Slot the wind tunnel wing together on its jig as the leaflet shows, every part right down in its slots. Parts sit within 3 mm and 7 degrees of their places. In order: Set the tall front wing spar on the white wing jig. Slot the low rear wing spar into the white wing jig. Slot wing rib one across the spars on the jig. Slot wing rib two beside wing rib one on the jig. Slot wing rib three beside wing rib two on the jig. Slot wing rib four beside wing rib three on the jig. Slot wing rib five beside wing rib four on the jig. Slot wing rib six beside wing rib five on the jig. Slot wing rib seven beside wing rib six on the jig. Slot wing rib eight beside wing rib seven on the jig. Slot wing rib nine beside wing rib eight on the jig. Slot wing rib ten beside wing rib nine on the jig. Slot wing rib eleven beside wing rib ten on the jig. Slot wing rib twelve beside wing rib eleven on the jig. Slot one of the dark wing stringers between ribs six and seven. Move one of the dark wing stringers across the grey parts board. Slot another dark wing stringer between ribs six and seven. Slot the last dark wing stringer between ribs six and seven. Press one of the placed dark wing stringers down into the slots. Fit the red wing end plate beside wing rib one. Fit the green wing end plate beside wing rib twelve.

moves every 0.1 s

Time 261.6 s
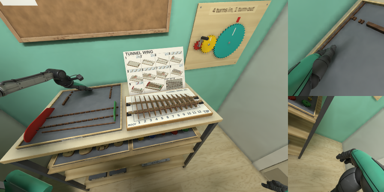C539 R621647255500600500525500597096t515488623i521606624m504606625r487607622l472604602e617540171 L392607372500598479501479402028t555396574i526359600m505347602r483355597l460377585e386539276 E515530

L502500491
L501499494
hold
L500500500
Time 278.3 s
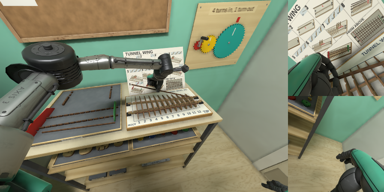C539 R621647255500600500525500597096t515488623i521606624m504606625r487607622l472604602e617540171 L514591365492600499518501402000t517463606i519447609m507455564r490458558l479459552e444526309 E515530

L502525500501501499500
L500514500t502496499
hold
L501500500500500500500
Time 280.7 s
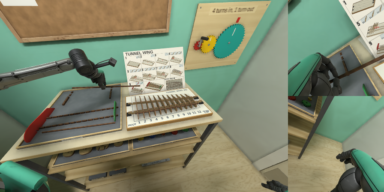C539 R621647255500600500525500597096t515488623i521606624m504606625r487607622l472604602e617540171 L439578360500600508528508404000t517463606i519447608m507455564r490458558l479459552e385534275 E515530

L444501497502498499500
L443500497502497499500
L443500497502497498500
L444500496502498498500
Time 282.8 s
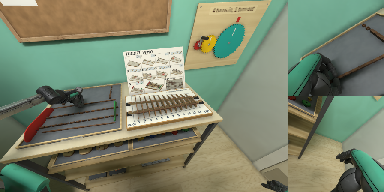C539 R621647255500600500525500597096t515488623i521606624m504606625r487607622l472604602e617540171 L399607357507599514531511406000t518463607i519447608m507455564r490458558l479459552e375548248 E515530

L500504500500503497500
L501504500500503497500
L500504500500503497500
L500504499500503498500
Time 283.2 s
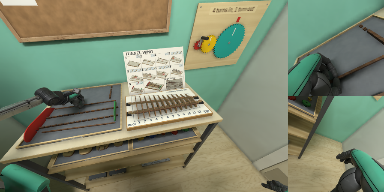C539 R621647255500600500525500597096t515488623i521606624m504606625r487607622l472604602e617540171 L399609357511598514527510404000t518463607i519447608m507455564r490458558l479459552e375548247 E515530

L500503500500503498500
L501502500500502498500
hold
hold
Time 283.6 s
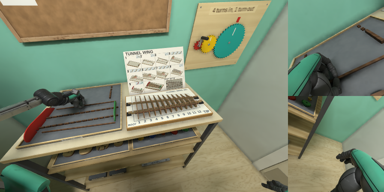C539 R621647255500600500525500597096t515488623i521606624m504606625r487607622l472604602e617540171 L399610357514598513525509404000t518463607i519447608m507455564r490458558l479459552e375548247 E515530

hold
Lt501498499i500502499
Lt501500500i500501500
Lt500501500i500499500
Lt500502500i500498500
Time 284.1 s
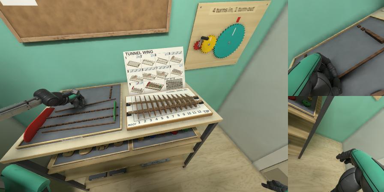C539 R621647255500600500525500597096t515488623i521606624m504606625r487607622l472604602e617540171 L399610357514598513525509404000t518464607i519447608m507455564r490458558l479459552e375548247 E515530

Lt500503500i500497500
Lt500507500i499491500m500501504r500500502l500501502
Lt500504500m500501507r500500504
Lm500501507r500501504l500501505
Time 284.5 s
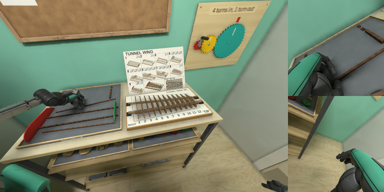C539 R621647255500600500525500597096t515488623i521606624m504606625r487607622l472604602e617540171 L399610357514598513525509404007t518469607i518438608m507457569r490458560l478460554e375548247 E515530

Lm499500506
Lr500500502l501501504
Lr500500502
Lm500500501r500500502l500500502
Lr500500502l500500501
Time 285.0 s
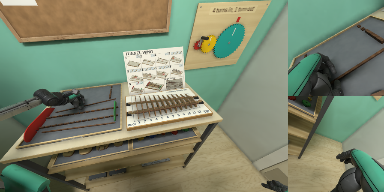C539 R621647255500600500525500597096t515488623i521606624m504606625r487607622l472604602e617540171 L399610357514598513525509404007t518469607i518437608m506457573r490459564l479461559e375548247 E515530

L500497500r500500502
L500491500m500500501
L500481499r500501501
L500469500r500501501
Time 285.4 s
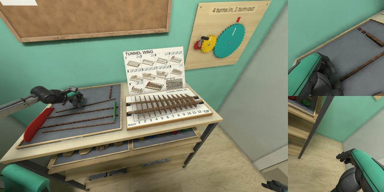C539 R621647255500600500525500597096t515488623i521606624m504606625r487607622l472604602e617540171 L399605357514598513525509404007t518469607i518437608m506457574r490459566l478461559e375548246 E515530

L500458500
L496454494e500505493
L490457484499501501500
L481469472499501503500
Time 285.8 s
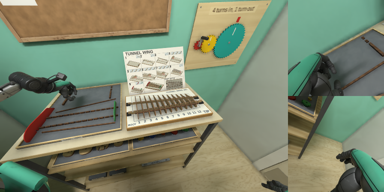C539 R621647255500600500525500597096t515488623i521606624m504606625r487607622l472604602e617540171 L396587353513598513524509403007t518469607i518437608m506457574r490460566l479461559e375550242 E515530

L474485461499501504500
L469497455499500505500e504516454
L468501453498500505500e508519455
L469501454498500505500
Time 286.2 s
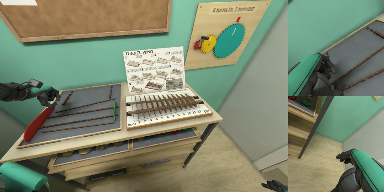C539 R621647255500600500525500597096t515488623i521606624m504606625r487607622l472604602e617540171 L384585335506599512524510403007t518469607i518437608m506457574r490460566l479461559e377556225 E515530

L469501454499501504500
L469502455498501504500e515510457
L471501457498500504500e516509462
L476500464499500504500e515507470
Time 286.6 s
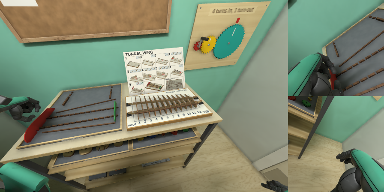C539 R621647255500600500525500597096t515488623i521606624m504606625r487607622l472604602e618540171 L372586316500599510523510403007t518469607i518437608m506457574r490460566l479461559e383560209 E515530

L481501472499500503500
L488499484499500502500
L495500493
hold
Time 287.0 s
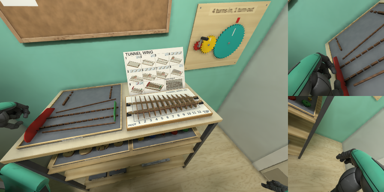C539 R621647255500600500525500597096t515488623i521606624m504606625r487607622l472604602e617540171 L368586310498599510522510403007t518469607i518437608m506457574r490460566l479461559e387562202 E515530

L500500500
hold
B501497500
B506487500
B512474500
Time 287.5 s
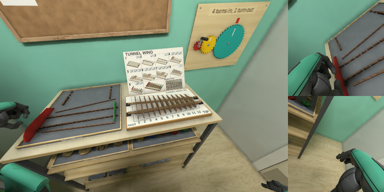C539 R622647255500600500525500597096t515488623i521606624m504606625r487607622l472604602e619540172 L369586310498600510522510403007t518469607i518437608m506457574r490460566l479461559e388561202 E515530

B518461500
B522452501
B525445501
B526444501
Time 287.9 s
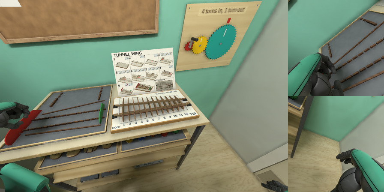C539 R621647255500600500525500597096t515488623i521606624m504606625r487607622l472604602e617540171 L368585310498600510522510403007t518469607i518437608m506457574r490460566l479461559e386561202 E515530

B524447500
B521454500
B516464500
B511477500
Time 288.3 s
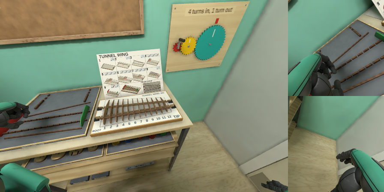C539 R620648255499600500525500597096t515488623i521606624m504606625r487607622l472604602e616540171 L368585310497600509522510403007t518469607i518437608m506457574r490460566l479461559e385561202 E515530

hold
hold
hold
hold
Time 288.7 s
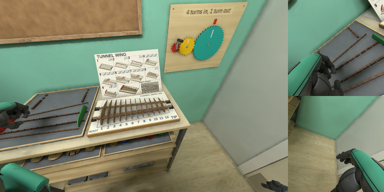C539 R621647255500600500525500597096t515488623i521606624m504606625r487607622l472604602e618540171 L368586310498600509522510403007t518469607i518437608m506457574r490460566l479461559e387561202 E515530

hold
hold
hold
hold
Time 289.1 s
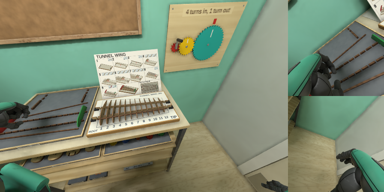C539 R621647255499600500525500597096t515488623i521606624m504606625r487607622l472604602e617540171 L368585310498600510522510403007t518469607i518437608m506457574r490460566l479461559e386561202 E515530

L499508500
L500517500
L500527500
L499533500
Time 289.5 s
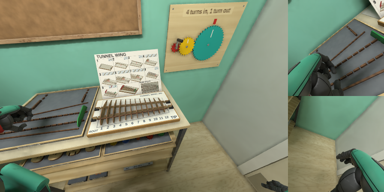C539 R621647255500600500525500597096t515488623i521606624m504606625r487607622l472604602e617540171 L368592310498600509522510403007t518469607i518437608m506457574r490460566l479461559e387562201 E515530

L498536500e500489494
L498534500e496479495
L499527500e495477497
L500519500e496483499
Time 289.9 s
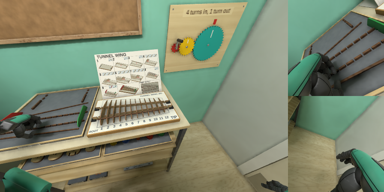C539 R621647255500600500525500597096t515488623i521606624m504606625r487607622l472604602e618540171 L368605310498600509522509403007t518469607i518437608m506457574r490460566l479461559e387556200 E515530

L500510500e498491499
Le499496500
hold
hold
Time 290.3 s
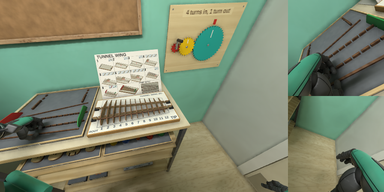C539 R621648255500600500525500597096t515488623i521606624m504606625r487607622l472604602e618540171 L367608311498600510522510403007t518469607i518437608m506457574r490460566l479461559e386553200 E515530

Lt500499500i500501499
L500501499499500500500t500497499i500503498m500500499r500500499
L501503498497500499500t500498500i500502500m500499500r499500500e496489504
L501504498496500499500t500498499i500502499m500500499r500500499e495486504
L501504499497501500500t500497499i500503499m500500497r500500497l501500498e495486506
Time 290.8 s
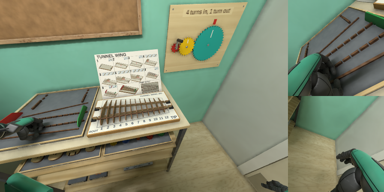C539 R621647255500600500525500597096t515488623i521606624m504606625r487607622l472604602e618540171 L368609310499600506522506403004t518467606i518439607m506457574r490460565l479461559e385550201 E515530

L501504500498501500500t499500500i499500500m500500501r501500500l501500500e497493504
L500505500i500499501r500500501l500500501
L500506500t500502501m500500502
L500505500
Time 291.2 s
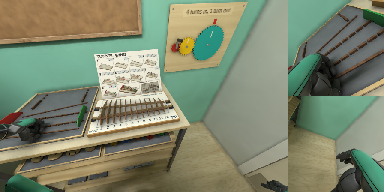C539 R621647255500600500525500597096t515488623i521606624m504606625r487607622l472604602e617540171 L368611310499600505522505402004t517467606i518439608m506457574r490460566l479461560e384548202 E515530

L500505500
L500505500
L500500500
L500499500
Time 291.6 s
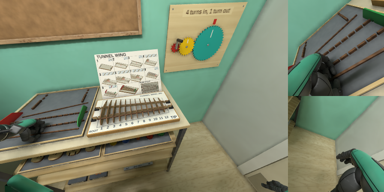C539 R621647255500600500525500597096t515488623i521606624m504606625r487607622l472604602e617540171 L368612310499600505522505402004t518467606i518439608m506457574r490460566l478461560e383548202 E515530

hold
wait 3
L500501500t500497500i500503500
Lt500495500i500505500
L501502500
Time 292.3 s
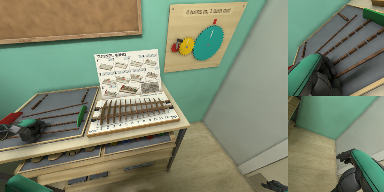C539 R621647255500600500525500597096t515488623i521606624m504606625r487607622l472604602e617540171 L368612310499600505522505402001t518465606i518441608m506457574r490460566l478461560e384548202 E515530

Li501505500
L500502500i501505500
Lt500503500i500501500
Lt500501499i500501499m500500499r500500499l501500499
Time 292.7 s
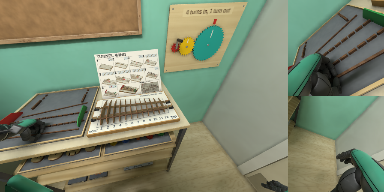C539 R621647255500600500525500597096t515488623i521606624m504606625r487607622l472604602e617540171 L368612310499600505522505402000t518464606i519445608m506457574r490460566l478461560e383548202 E515530

Lt500499498i500502498m500500497r500500497l501500497
hold
Lt500497499i500503499m500500497r500500497l501500497
Lm500500497r500500497l501500497
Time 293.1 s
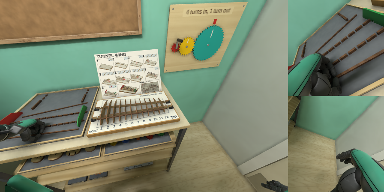C539 R621647255500600500525500597096t515488623i521606624m504606625r487607622l472604602e617540171 L368612310499600505522505402000t518463605i519445607m506457571r490460563l479461557e383548202 E515530

Lm500500497
L500499500m500500497r500500497l500500498
L500490500m500500497l500499498
L500477500m500500497r500499498
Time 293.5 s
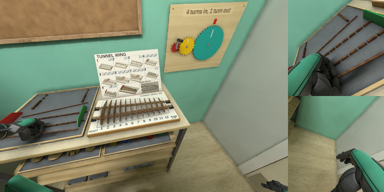C539 R621647255500600500525500597096t515488623i521606624m504606625r487607622l472604602e617540171 L368611310499600505522505402000t517463605i519446607m506457567r490460560l479461554e384548202 E515530

L500461499m500499498e502494495
L501450500e502495495
L503444501t501497499m500499499r500499499l500499499e500493499
L509447504500500500500e498492503
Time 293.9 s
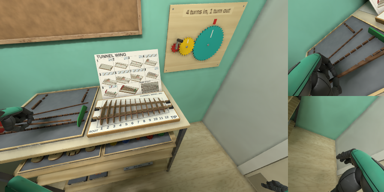C539 R621647255500600500525500597096t515488623i521606624m504606625r487607622l472604602e617540171 L369589310498600505522505403000t518463605i519446607m506456565r490459558l479460553e384545201 E515530

L524462513e494492510
L541481521r499499499e490493519
L551494525500500501500e488494526
L553498526e487495532
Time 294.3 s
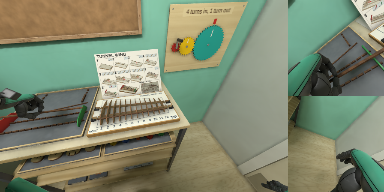C539 R621647255500600500525500597096t515488623i521606624m504606625r487607622l472604602e617540171 L385582318497600505522505403000t518463605i519445607m506455565r490458557l479459552e381542207 E515530

L553500526e486496536
L553499526501500500500e487496541
L554499525e490495548
L554501524501500501500e493497553
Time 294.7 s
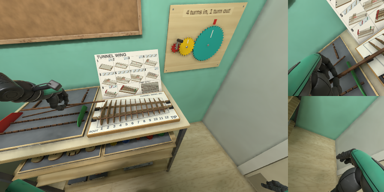C539 R621647255500600500525500597096t515488623i521606624m504606625r487607622l472604602e618540171 L407582329497600505522506403000t518463605i519445607m506455565r490458557l479459552e375540224 E515530

L554500524e496499556
L555499522501500501500e501500560
L556500520
L556500518501500501500
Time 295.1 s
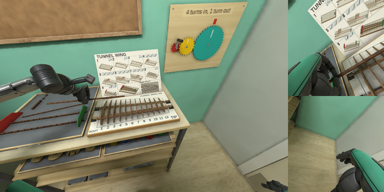C539 R621647255500600500525500597096t515488623i521606624m504606625r487607622l472604602e618540171 L430582339495600506522507403000t518463605i519445607m506455565r490458557l479459552e375540249 E515530

L556500516
L557499514
L558499513500500501500
L558499511
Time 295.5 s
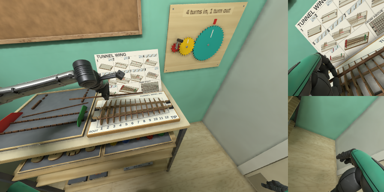C539 R621647255500600500525500597096t515488623i521606624m504606625r487607622l472604602e617540171 L453582345494600506522508403000t518463605i519445607m506455565r490458557l479459552e384541274 E515530

L558500509501500501500e540499552
L558500507e544498547
L559499505501500501500e547498543
L559499504501500501500e550499538
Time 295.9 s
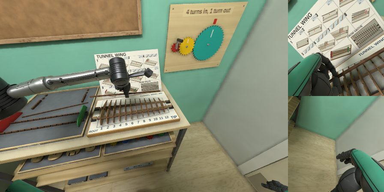C539 R621647255500600500525500597096t515488623i521606624m504606625r487607622l472604602e617540171 L477582348493599507522509403000t518463605i519445607m506455565r490458557l479459552e402540294 E515530

L559500503e553499533
L558500503501501501500
L556500503
L551499502
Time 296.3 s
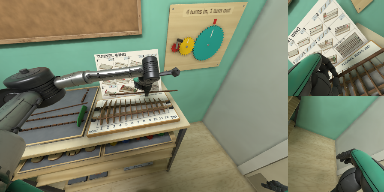C539 R621647255500600500525500597096t515488623i521606624m504606625r487607622l472604602e617540171 L501582350491599508522510403000t518463605i519445607m506455565r490458557l479459552e424540306 E515530

L541499501501500500500
L529500501e529497506
L515500501
hold
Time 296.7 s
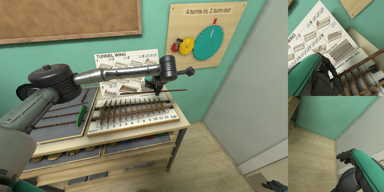C539 R621647255500600500525500597096t515488623i521606624m504606625r487607622l472604602e617540171 L511582350491599508522510403000t518463605i519445607m506455565r490458557l479459552e436539309 E515530

hold
hold
B500501500
B497506500
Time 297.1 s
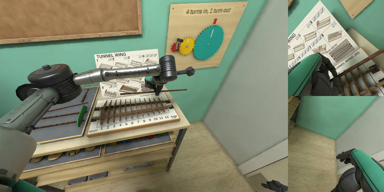C539 R621647255499600500525500597096t515488623i521606624m504606625r487607622l472604602e617540171 L511582350491599509522510403000t518463605i519445607m506455565r490458557l479459552e436539309 E515530

B492517501
B486528501
B482537501
B480542501
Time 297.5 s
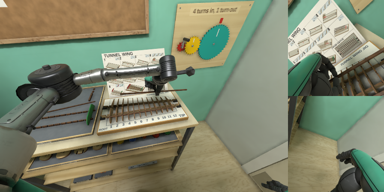C539 R621647255499600500525500597096t515488623i521606624m504606625r487607622l472604602e620540172 L511582351491599509522510403000t518463605i519445607m506455565r490458557l479459552e439539310 E515530

B480543501
B482538501
B486531501
B491520501
